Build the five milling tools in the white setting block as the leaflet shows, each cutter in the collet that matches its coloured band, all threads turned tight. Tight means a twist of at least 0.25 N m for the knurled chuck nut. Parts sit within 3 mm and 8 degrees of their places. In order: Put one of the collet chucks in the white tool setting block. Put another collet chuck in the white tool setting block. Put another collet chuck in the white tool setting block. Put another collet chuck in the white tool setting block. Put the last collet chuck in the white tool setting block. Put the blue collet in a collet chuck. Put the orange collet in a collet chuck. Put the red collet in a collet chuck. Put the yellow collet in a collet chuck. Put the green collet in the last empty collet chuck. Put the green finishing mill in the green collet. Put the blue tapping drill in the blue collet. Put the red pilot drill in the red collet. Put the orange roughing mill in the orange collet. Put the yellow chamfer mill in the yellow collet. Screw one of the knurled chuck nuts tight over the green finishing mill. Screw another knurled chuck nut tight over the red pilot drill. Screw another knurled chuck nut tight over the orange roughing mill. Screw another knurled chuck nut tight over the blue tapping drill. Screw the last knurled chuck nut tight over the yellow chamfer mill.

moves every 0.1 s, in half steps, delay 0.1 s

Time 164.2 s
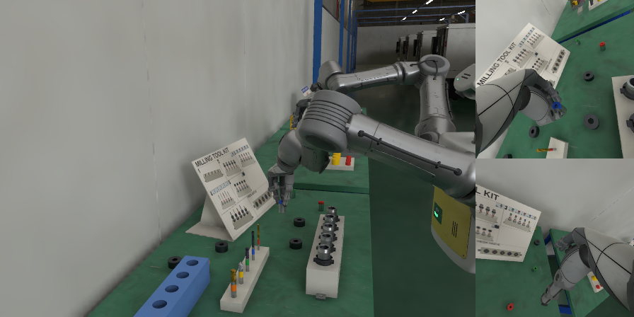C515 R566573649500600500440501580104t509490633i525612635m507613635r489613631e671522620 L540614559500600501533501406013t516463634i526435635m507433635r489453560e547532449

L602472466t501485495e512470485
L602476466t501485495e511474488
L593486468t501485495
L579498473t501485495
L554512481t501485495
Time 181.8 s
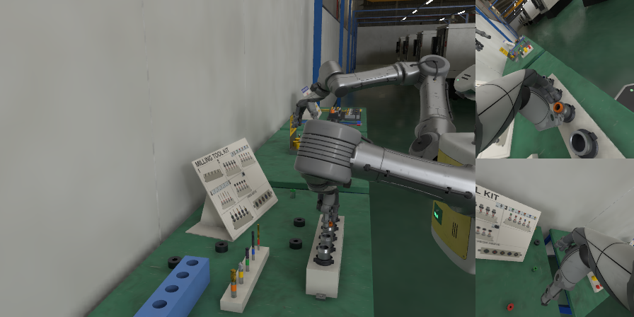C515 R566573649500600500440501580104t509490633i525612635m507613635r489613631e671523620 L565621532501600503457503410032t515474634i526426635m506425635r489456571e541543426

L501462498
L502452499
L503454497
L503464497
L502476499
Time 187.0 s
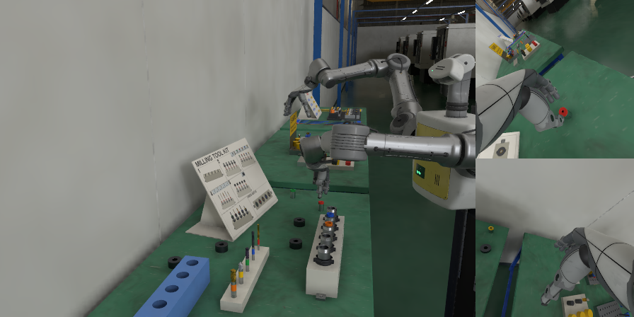C515 R568573729500600500427500568104t509490633i525612635m507613635r489613631e677523719 L580639634501600500458500409036t514475634i526424635m507423635r489456571e578565529

Le499508502
hold
hold
hold
L502510499
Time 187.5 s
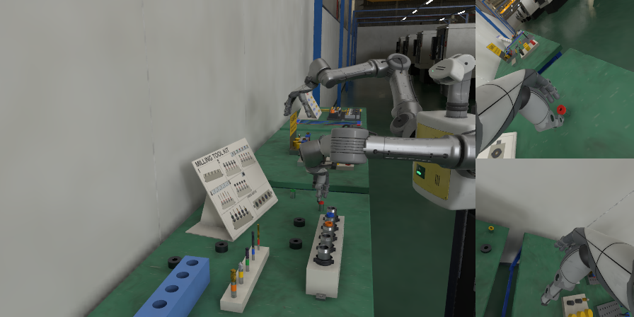C515 R568573729500600500427500568104t509490633i525612635m507613635r489613631e677523719 L580640634500600500457500410036t514475634i526424635m507423635r489456571e578565529

L503520497
L503522497
L502516499
L502508499
L502502499
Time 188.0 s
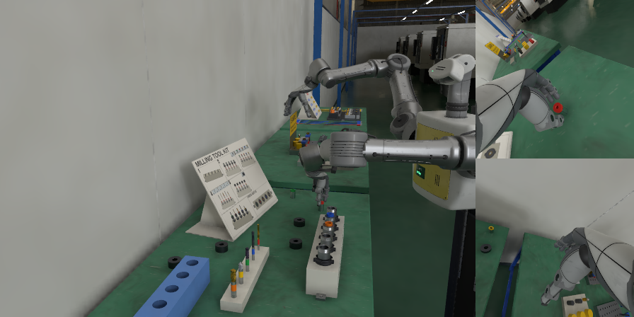C515 R568573729500600500427501568104t509490633i525612635m507613635r489613631e677523719 L580645634500600500457500410036t514475634i526424635m507423635r489456571e578568529

hold
Lt500499500i500501500m500502500
Lt501495500i500505500m500505500
Lt501492500i500508500m500509500
Lt502490501i500511500m500510500
Lt502490501i500510500
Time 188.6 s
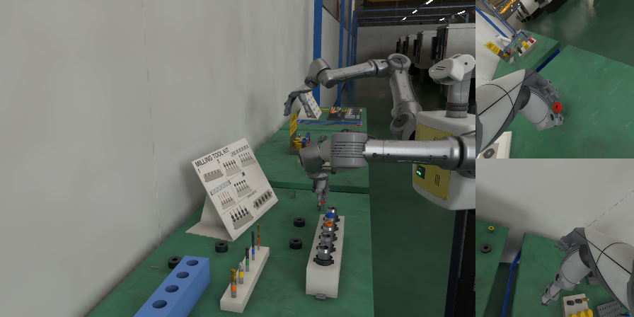C515 R568573729500600500427500568104t509490633i525612635m507613635r489613631e677523719 L580645634500600500457500410024t515470634i526429635m507430635r489456571e578568529

Lt501495500i500505500m500505500
Lt500498499i500501499m499501499
Lt501492497i499504498m499504498r500500499
Lt501485495i498508497m499506497r500500497
Lt501483494i498509497m500506497
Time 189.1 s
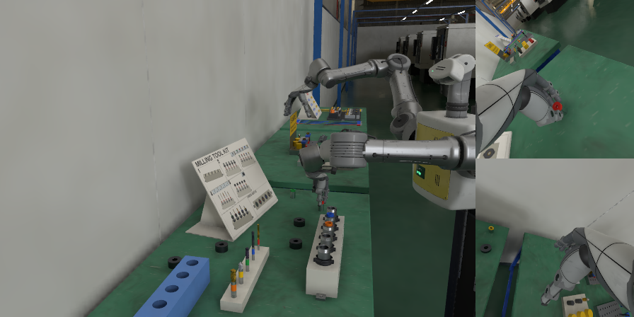C515 R568573729500600500427501568104t509490633i525612635m507613635r489613631e677523719 L580645634500600500457500410014t516465634i526434635m506435635r489456570e578568529

L502496499t501484495i498510497m500506498r500500497
L502484499t501485495m500506498r500500497
L500470494t501485495r500500497
L490456477t501485495r500500497
L479448455t501485495r500499497e502472461
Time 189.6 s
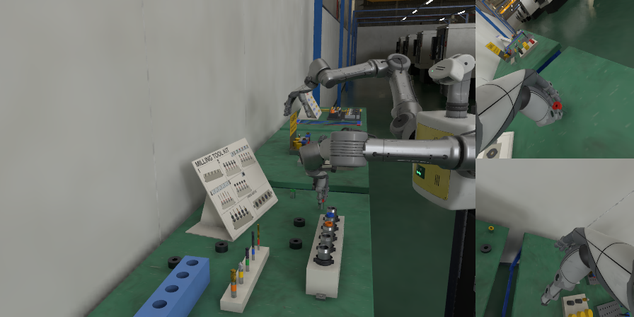C515 R568573729500600500427501568104t509490633i525612635m507613635r489613631e677523719 L579641633500600500457500410013t516464634i526434635m507436635r489456565e578566527

L466448433t500485495r500499497
L458456417t500485495r500499497
L451462409t500485495
L450468406t500485495r500499498e510496428
L450470404498500499500t500485495
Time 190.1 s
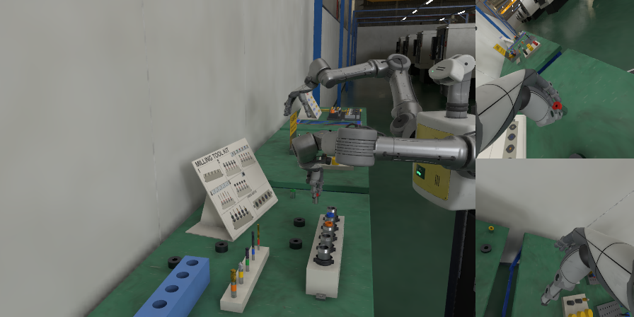C515 R568573729500600500427501568104t509490633i525612635m507613635r489613631e677523719 L568630614500600501457501410013t516464634i526434635m507436635r489455561e579562508

L453472403t500485495r500499499
L455474402t500485495
L460472399t500485495e520494437
L467472396t500485495e522494438
L475472396t500485495e527496435
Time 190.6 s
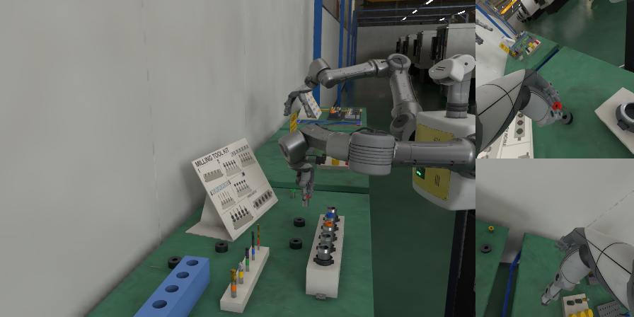C515 R568573729500600500427501568104t509490633i525612635m507613635r489613631e677523719 L556623589500600501457501410013t516464634i526434635m507436635r489454560e585561489

L483472392t499485495e529492437
L489472392t499485495e533488438
L497472392t499485495i498511496e537488437
L503474391t499485495
L512472391t499485495
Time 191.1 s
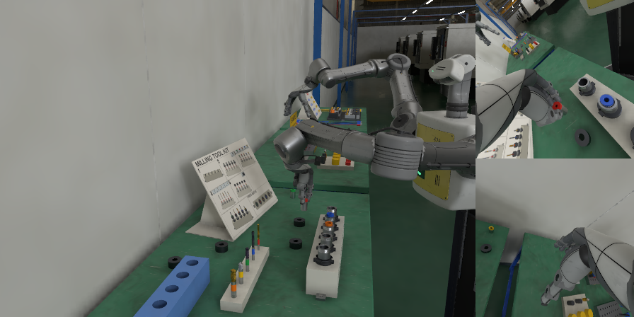C515 R568573729500600500427501568104t509490633i525612635m507613635r489613631e677523719 L552616561500600501457500410013t516464634i526434635m507436635r489454560e595558470

L517474393t499485495i498510497e549490438
L520474392t499485495e552486441
L522476392t499485495e553488446
L524480393t499485495e555494448
L523486396t499485495e553494454
